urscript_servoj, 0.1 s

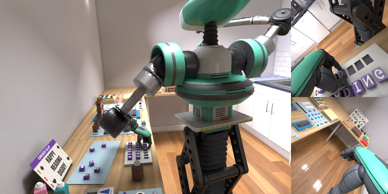R joints -3 125 28 121 105 -63 47, 413 -241 526, 0 0 -100, 100 0 0, 96, tips 15 -12 123, 21 106 124, 4 106 125, -13 107 122, -28 104 102. L joints -11 49 -16 103 81 -75 -94, 257 241 35, 0 -1 -100, 26 97 -1, 10, tips 15 -30 124, 15 -65 125, 7 -45 63, -10 -43 56, -22 -42 51. Torso joints 454. Base. Camera -696 509 606, 93 -28 -25, -30 -95 -5
servoj([-0.0570, 2.1740, 0.4871, 2.1154, 1.8307, -1.0918, 0.8275]) # right
rq_move(0) # right
set_thumb([0.015, -0.012, 0.123]) # right
set_index([0.021, 0.106, 0.124]) # right
set_middle([0.004, 0.106, 0.125]) # right
set_ring([-0.013, 0.107, 0.122]) # right
set_little([-0.028, 0.104, 0.102]) # right
servoj([-0.1981, 0.8506, -0.2850, 1.8029, 1.4128, -1.3122, -1.6341]) # left
rq_move(228) # left
set_thumb([0.015, -0.030, 0.124]) # left
set_index([0.015, -0.065, 0.125]) # left
set_middle([0.007, -0.045, 0.063]) # left
set_ring([-0.010, -0.043, 0.056]) # left
set_little([-0.022, -0.042, 0.051]) # left
set_torso([0.454])
set_base([0.000, 0.000, 0.0000])

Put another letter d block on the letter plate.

servoj([-0.0568, 2.1734, 0.4862, 2.1162, 1.8296, -1.0914, 0.8276]) # right
servoj([-0.1983, 0.8524, -0.2827, 1.8078, 1.4145, -1.3134, -1.6310]) # left
rq_move(255) # left
set_thumb([0.015, -0.032, 0.123]) # left
set_index([0.016, -0.062, 0.124]) # left
set_middle([0.007, -0.044, 0.066]) # left
set_ring([-0.010, -0.042, 0.058]) # left
set_little([-0.021, -0.041, 0.053]) # left
set_base([0.000, 0.000, 0.0004])
